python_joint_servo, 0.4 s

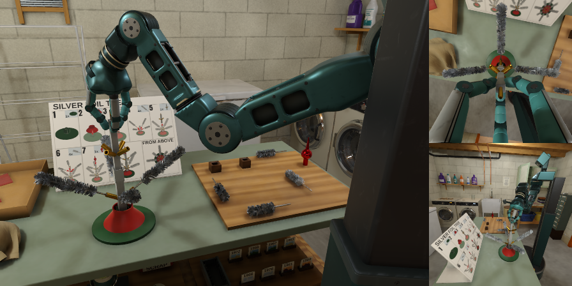R joints -77 54 90 5 -98 163, 217 562 291, 16 11 -98, 6 -99 -10, 11, tips 0 -15 152, 14 8 152, -9 5 151. Torso joints 656. Base. Camera -461 260 526, 93 8 -37, 8 -100 1
arm.servo_j([-1.350, 0.945, 1.571, 0.079, -1.708, 2.852])
arm.gripper.move(0.011)
arm.move_thumb(0.000, -0.015, 0.152)
arm.move_index(0.014, 0.008, 0.152)
arm.move_middle(-0.009, 0.005, 0.151)
torso.move(0.656)
base.move(0.000, 0.000, 0.000)

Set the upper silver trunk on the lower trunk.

arm.servo_j([-1.351, 0.943, 1.579, 0.078, -1.713, 2.853])
arm.gripper.move(0.014)
arm.move_thumb(0.000, -0.016, 0.152)
arm.move_index(0.015, 0.008, 0.152)
arm.move_middle(-0.010, 0.006, 0.151)
